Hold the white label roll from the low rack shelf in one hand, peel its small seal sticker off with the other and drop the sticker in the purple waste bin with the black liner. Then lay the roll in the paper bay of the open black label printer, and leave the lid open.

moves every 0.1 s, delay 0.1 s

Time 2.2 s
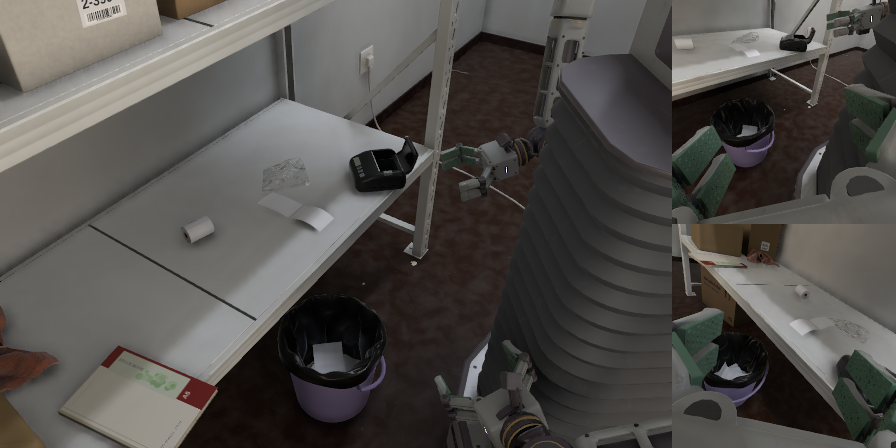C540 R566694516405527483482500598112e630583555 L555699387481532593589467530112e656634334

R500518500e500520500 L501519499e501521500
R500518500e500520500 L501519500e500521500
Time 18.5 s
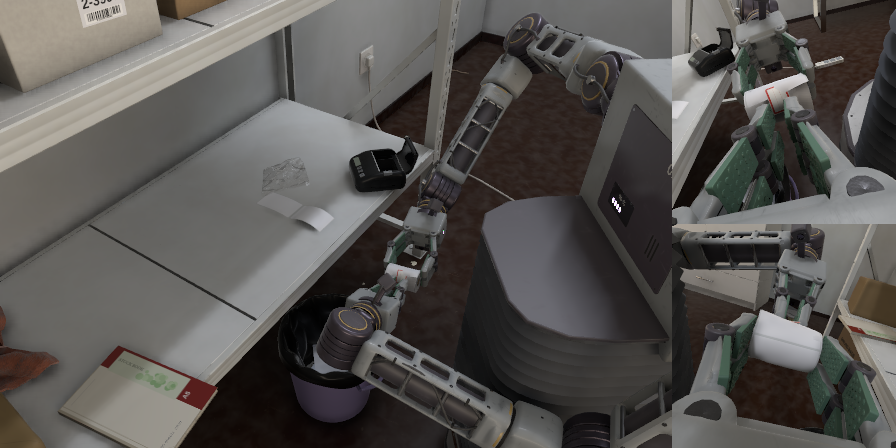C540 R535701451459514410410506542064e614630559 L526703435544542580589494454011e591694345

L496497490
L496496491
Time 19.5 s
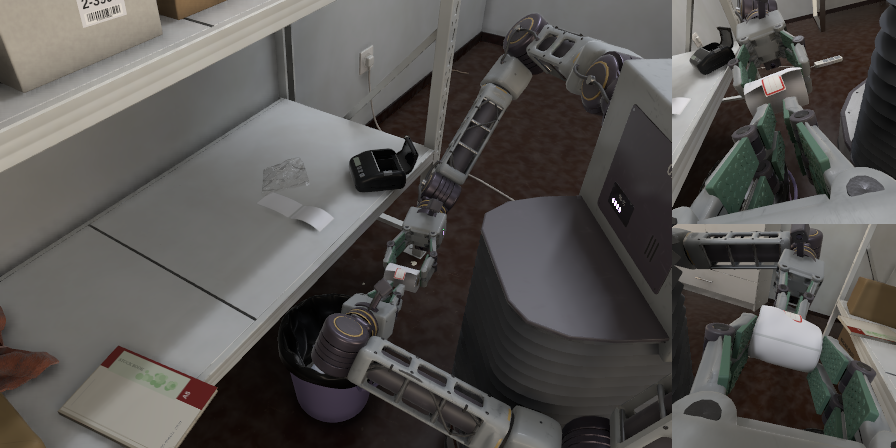C540 R534701451459514410410506542064e614630559 L525702432544542579589494454011e590693344

hold
hold
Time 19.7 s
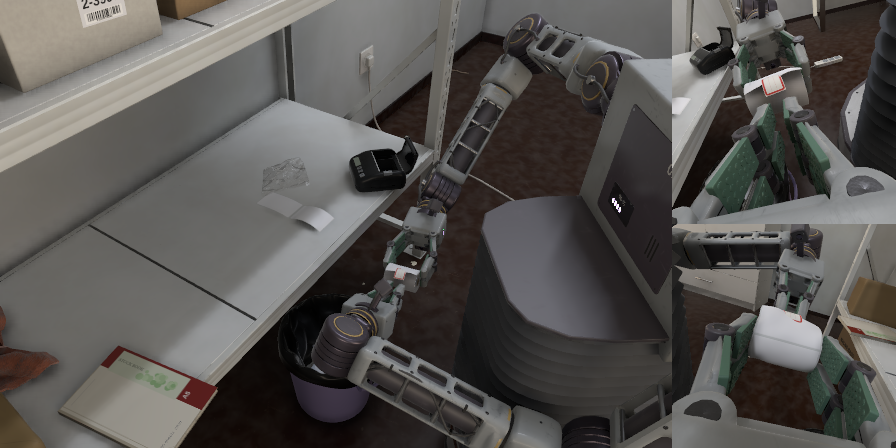C540 R534701451459514410410506542064e614630559 L525702432544542579589494454011e590693344

hold
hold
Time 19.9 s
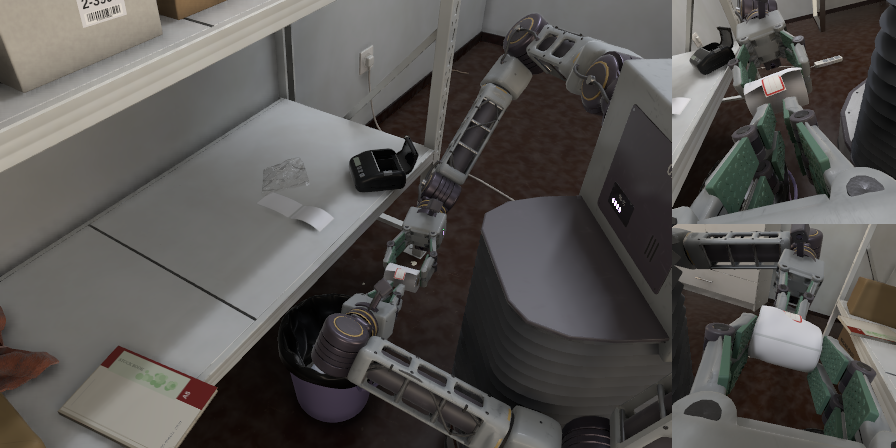C540 R534701451459514410410506542064e614630559 L525702432544542579589494454011e590693344

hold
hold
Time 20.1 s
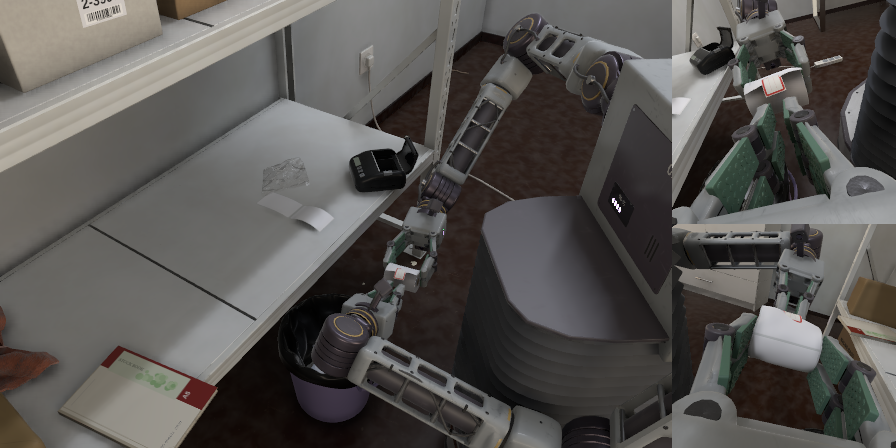C540 R534701451459514410410506542064e614630559 L525702432544542579589494454011e590693344

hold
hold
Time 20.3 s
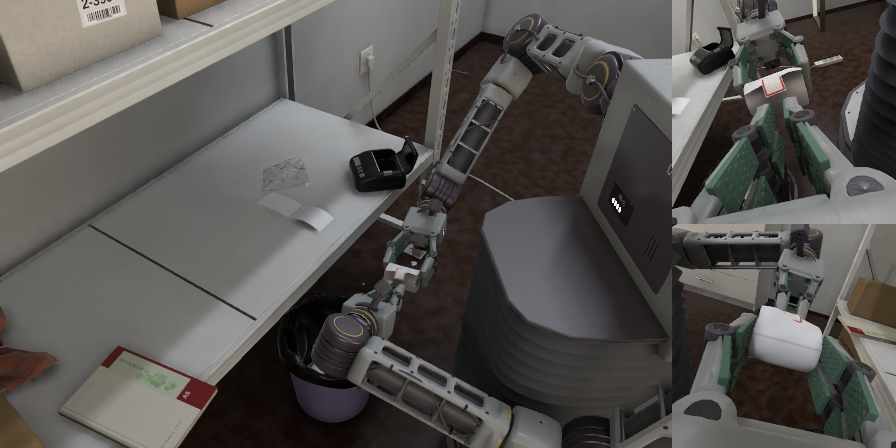C540 R534701451459514410410506542064e614630559 L525702432544542579589494454011e590693344

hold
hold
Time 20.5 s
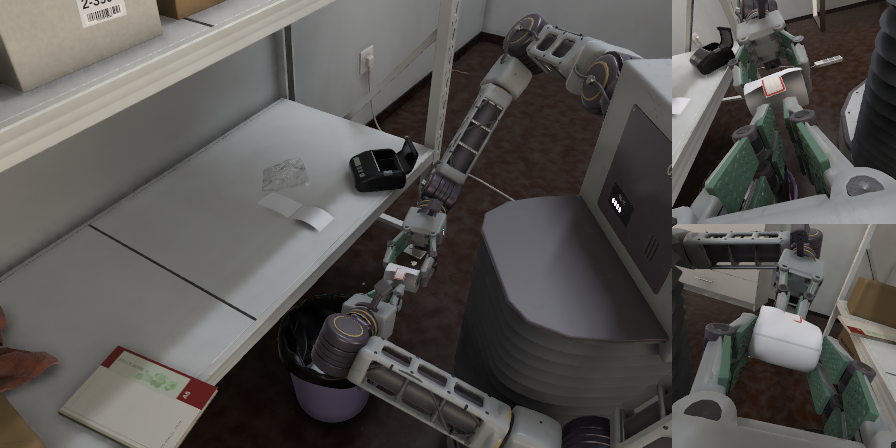C540 R534701451459514410410506542064e614630559 L525702432544542579589494454011e590693344

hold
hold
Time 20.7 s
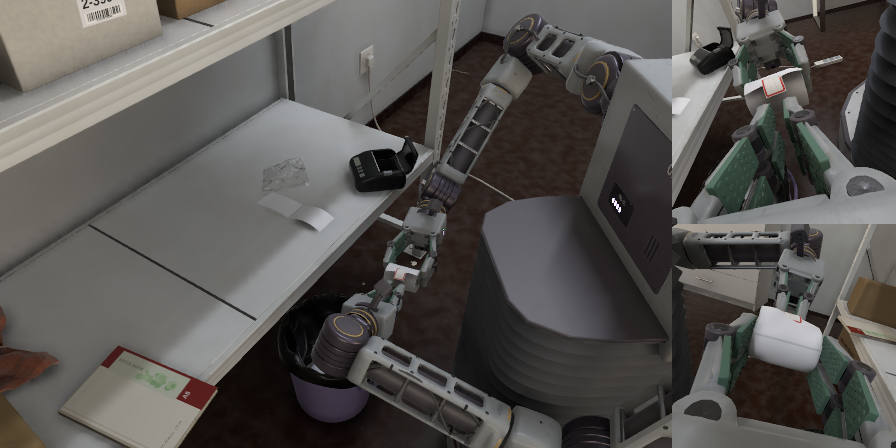C540 R534701451459514410410506542064e614630559 L525702432544542579589494454011e590693344

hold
L500498499500500500518
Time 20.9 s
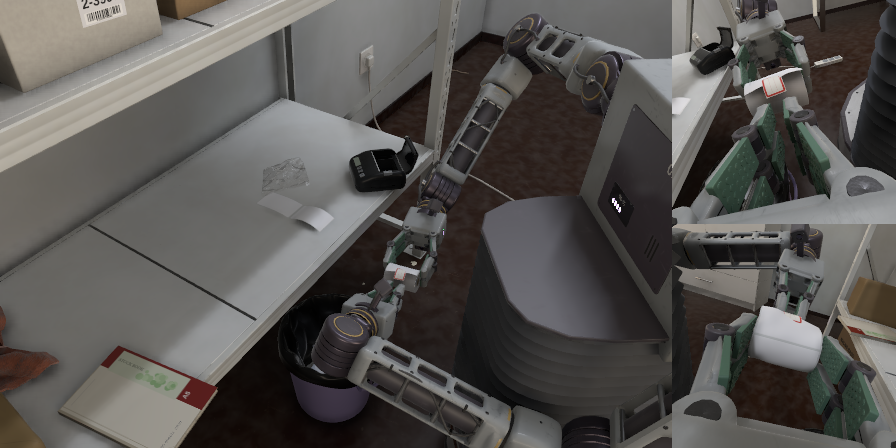C540 R534701451459514410410506542064e614630559 L525702432544542579589494454011e590693344

hold
hold
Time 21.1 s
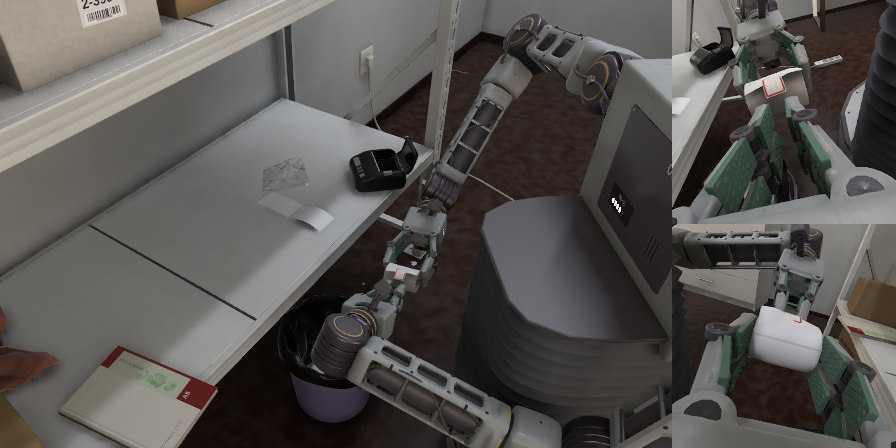C540 R534701451459514410410506542064e614630559 L525702432544542579589494454029e590693344

L501499500
L502498501500499500500
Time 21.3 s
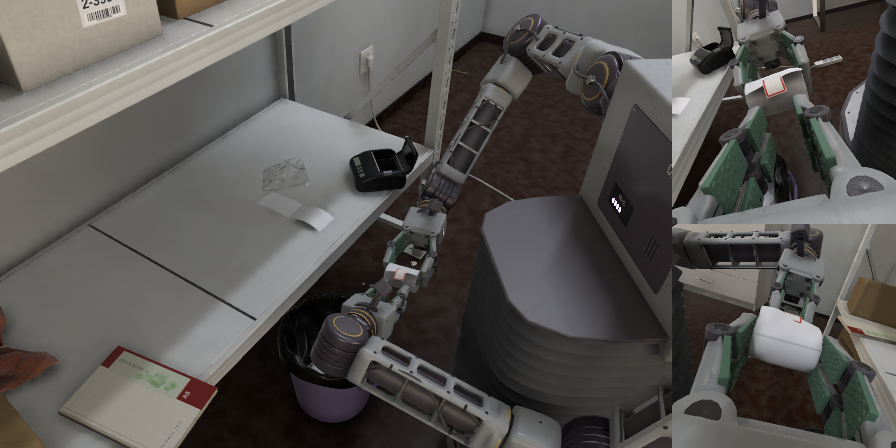C540 R534701451459514410410506542064e614630559 L525702432544542579589494454029e590693344

L503497503500497499500
L504495504499496499500
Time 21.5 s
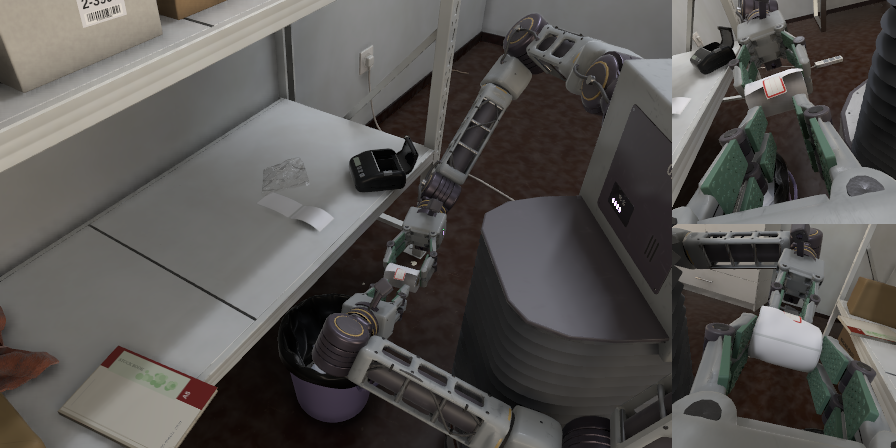C540 R534701451459514410410506542064e614630559 L525702432543542580589493456029e591694344

L505495505499496498500
L505494505499496498500
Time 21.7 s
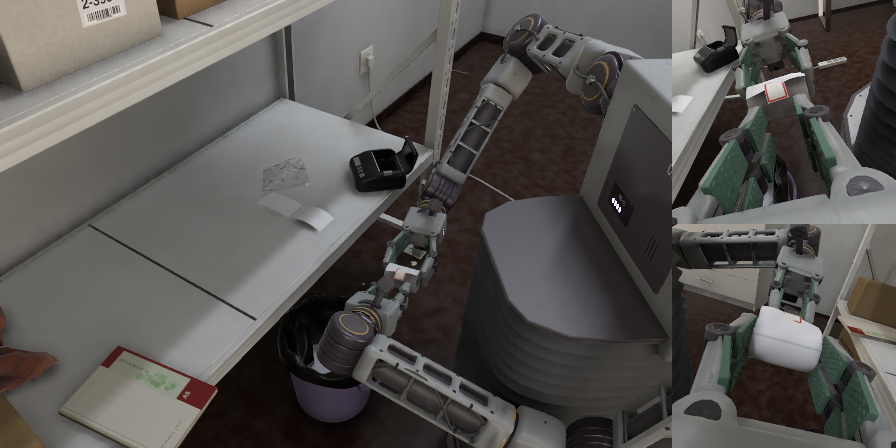C540 R534701451459514410410506542064e614630559 L526701434541542581591492458029e592694344

L505495505499496498500
L504495504499496499500
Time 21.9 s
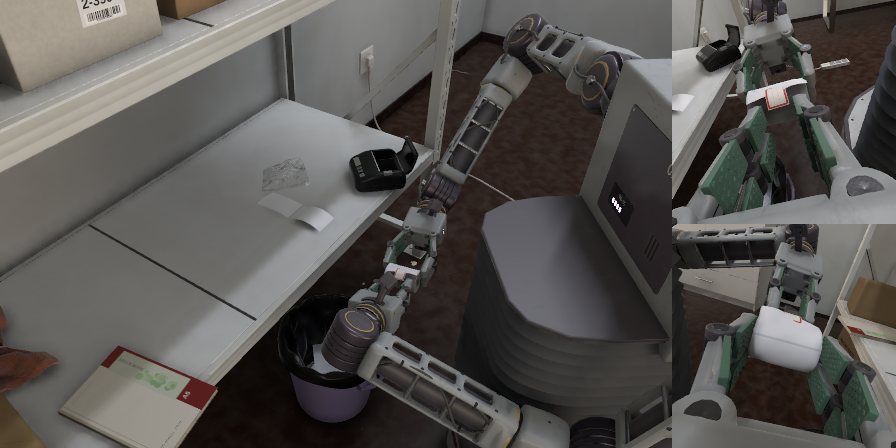C540 R534701451459514410410506542064e614630559 L527700435539542582592490461029e594695344

hold
hold
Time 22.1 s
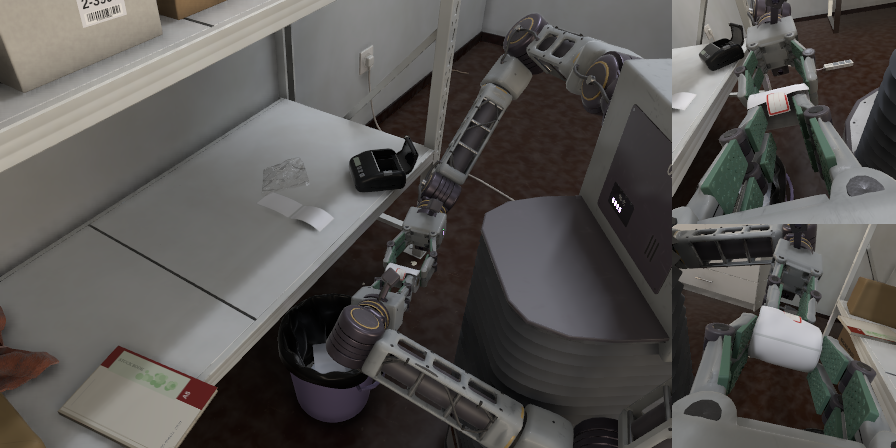C540 R534701451459514410410506542064e614630559 L527700435538542582592490463029e595695344

hold
L501499499500500500481
hold
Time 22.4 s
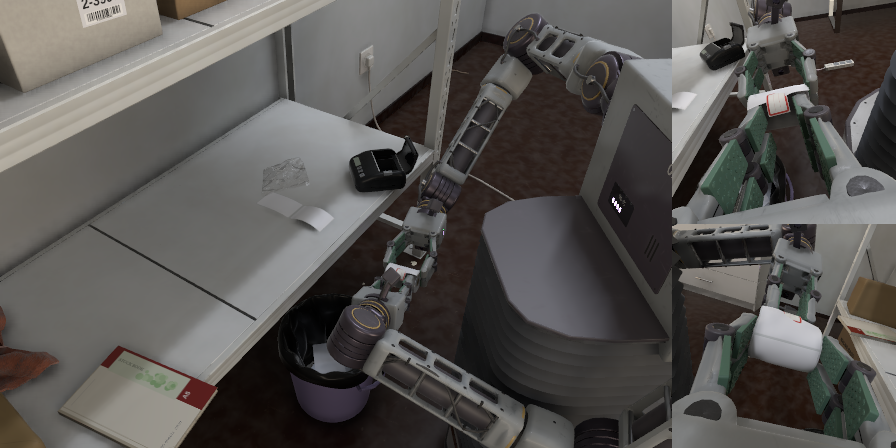C540 R534701451459514410410506542064e614630559 L527700435538542582592490463029e595695344

hold
hold
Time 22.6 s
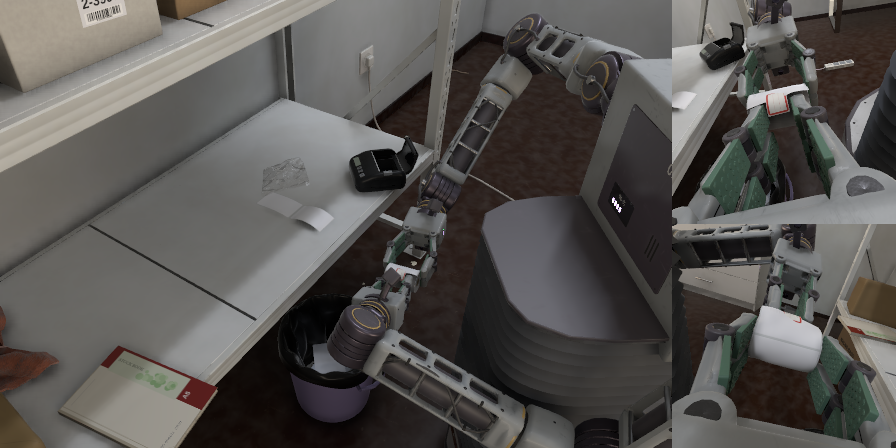C540 R534701451459514410410506542064e614631559 L528700435538542582592489463020e595695344

hold
hold
